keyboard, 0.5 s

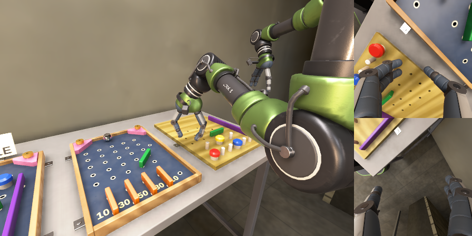R 421 150 836, 0 100 0, -5 0 100, 126, tips 0 -75 146, 12 74 147, -12 74 147. L 43 268 531, 3 100 -2, -95 3 30, 45, tips 0 31 146, 12 -30 146, -12 -30 147. Base. Camera 336, 0 36 93, 100 0 0

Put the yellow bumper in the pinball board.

L> d95 f1 w41 i1 e6 j2
